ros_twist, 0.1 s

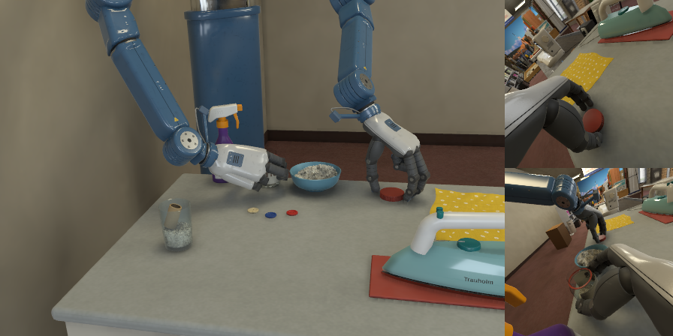R 522 -243 927, -43 69 -58, 85 53 0, 63, tips 22 24 177, 33 108 178, 9 108 178, -14 61 79, -31 60 72. L 793 -29 904, 0 0 -100, -93 -38 0, 69, tips 21 -21 177, 33 -112 178, 9 -112 178, -14 -57 94, -30 -55 85. Camera 1716 -979 1468, -81 47 -36, 52 85 -5

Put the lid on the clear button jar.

right_twist: {linear: {x: 0.045, y: -0.059, z: 0.010}, angular: {x: 0.00, y: 0.00, z: -0.35}}
right_gripper: {position: 0.048}
right_thumb: {thumb_x: 0.000, thumb_y: 0.000, thumb_z: 0.000}
right_index: {index_x: 0.000, index_y: 0.000, index_z: 0.000}
right_middle: {middle_x: 0.000, middle_y: 0.000, middle_z: 0.000}
right_ring: {ring_x: 0.000, ring_y: 0.000, ring_z: 0.000}
right_little: {little_x: 0.000, little_y: 0.000, little_z: 0.000}
left_twist: {linear: {x: 0.001, y: 0.006, z: -0.010}, angular: {x: 0.00, y: 0.00, z: 0.00}}
left_gripper: {position: 0.061}
left_thumb: {thumb_x: 0.000, thumb_y: -0.010, thumb_z: 0.000}
left_index: {index_x: 0.000, index_y: 0.010, index_z: 0.000}
left_middle: {middle_x: 0.000, middle_y: 0.020, middle_z: 0.000}
left_ring: {ring_x: 0.000, ring_y: 0.000, ring_z: 0.000}
left_little: {little_x: 0.000, little_y: 0.000, little_z: 0.000}
